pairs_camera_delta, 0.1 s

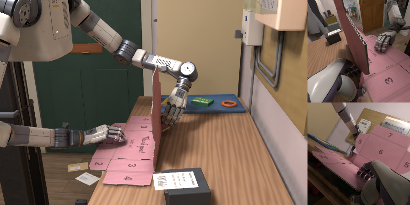R -154 163 1252, 63 57 53, 71 -70 -9, 58, tips 15 11 124, 21 83 125, 4 83 125, -13 83 121, -28 86 110. L 48 65 1323, -38 85 36, 15 -33 93, 39, tips 16 -24 123, 20 -80 125, 4 -78 125, -12 -81 122, -28 -84 110. Base. Camera 1331, -2 -94 -34

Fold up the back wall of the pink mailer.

R: position x=+0 y=+13 z=-1 rotation rx=-0.1 ry=-0.7 rz=+2.2 grip=-15 thumb thumb_x=-2 thumb_y=+0 thumb_z=+0 index index_x=+0 index_y=+0 index_z=+0 middle middle_x=-1 middle_y=-24 middle_z=-5 ring ring_x=+0 ring_y=+0 ring_z=+1 little little_x=+0 little_y=+1 little_z=-1 | L: position x=+3 y=+2 z=-2 rotation rx=+0.4 ry=+6.1 rz=+2.2 grip=-3 thumb thumb_x=-1 thumb_y=+1 thumb_z=+1 index index_x=+1 index_y=+4 index_z=+0 middle middle_x=+0 middle_y=+2 middle_z=+0 ring ring_x=+0 ring_y=+9 ring_z=+0 little little_x=+0 little_y=+10 little_z=-1 | base forward=+0 left=+0 turn_left=+0.0
